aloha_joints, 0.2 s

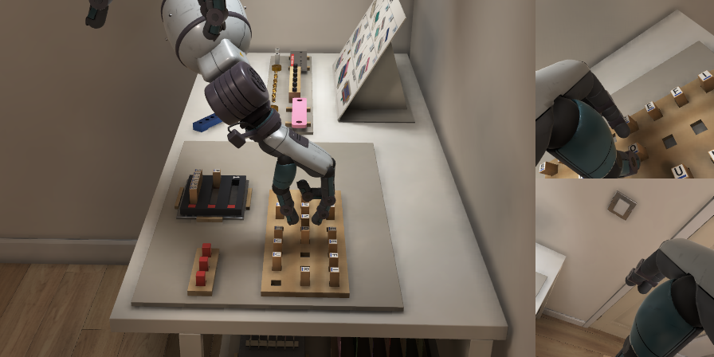R joints 99 50 -64 114 -114 94 -123, 669 -182 523, 0 0 -100, 100 0 0, 119, tips 21 -14 152, 30 130 154, 6 130 155. L joints 96 36 -117 89 43 -54 91, 792 176 77, 0 1 -100, -98 -21 0, 9, tips 21 -37 153, 24 -79 154, 9 -54 93. Torso joints 552. Camera 983 -1036 768, -19 87 -45, 98 21 -1
[1.681, 0.620, -2.036, 1.547, 0.747, -0.941, 1.590, 0.08, 0.021, -0.037, 0.153, 0.024, -0.079, 0.154, 0.009, -0.054, 0.093, 1.728, 0.873, -1.124, 1.985, -1.992, 1.644, -2.142, 1.00, 0.021, -0.014, 0.152, 0.030, 0.130, 0.154, 0.006, 0.130, 0.155, 0.552]

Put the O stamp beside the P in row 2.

[1.669, 0.615, -2.037, 1.540, 0.728, -0.940, 1.600, 0.08, 0.021, -0.036, 0.153, 0.023, -0.079, 0.154, 0.008, -0.054, 0.093, 1.727, 0.872, -1.125, 1.983, -1.993, 1.644, -2.142, 1.00, 0.021, -0.014, 0.152, 0.030, 0.130, 0.154, 0.006, 0.130, 0.155, 0.552]
